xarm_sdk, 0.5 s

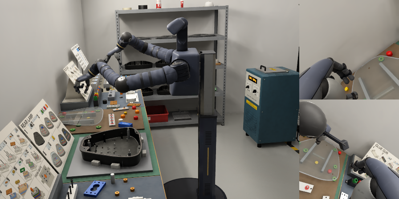R 526 -116 362, 0 0 -100, 100 0 0, 96, tips 15 -12 123, 21 106 124, 4 106 125, -13 107 122, -28 104 102. L 713 50 229, 16 3 -99, -98 -14 -16, 25, tips 15 -27 124, 24 -66 125, 6 -66 125, -10 -40 66, -21 -39 60. Base. Camera 88 1920 734, 9 -95 -29, -100 -8 -4
right.set_servo_cartesian([525.8, -115.6, 362.0, -180.0, 0.0, 90.0])
right.set_gripper_position(850)
right.move_thumb(14.9, -12.0, 123.1)
right.move_index(21.1, 105.6, 124.2)
right.move_middle(3.9, 106.3, 125.3)
right.move_ring(-12.5, 106.7, 121.6)
right.move_little(-28.2, 104.4, 102.2)
left.set_servo_cartesian([712.5, 49.7, 228.5, -170.9, 0.4, -81.9])
left.set_gripper_position(218)
left.move_thumb(15.2, -26.8, 124.5)
left.move_index(23.6, -66.5, 125.2)
left.move_middle(6.1, -66.4, 125.4)
left.move_ring(-9.6, -40.3, 66.2)
left.move_little(-21.4, -39.1, 59.9)
base.move(0.0, 0.0, 0.0)

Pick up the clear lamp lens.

right.set_servo_cartesian([525.7, -115.2, 362.0, -180.0, 0.0, 90.0])
left.set_servo_cartesian([733.1, 20.5, 134.5, -169.2, 0.1, -80.3])
left.set_gripper_position(221)
left.move_thumb(15.3, -27.2, 124.4)
left.move_index(23.6, -66.6, 125.0)
left.move_middle(6.8, -66.4, 125.4)
left.move_ring(-9.7, -40.3, 65.5)
left.move_little(-20.9, -38.9, 59.4)
base.move(-0.1, 0.0, 0.0)
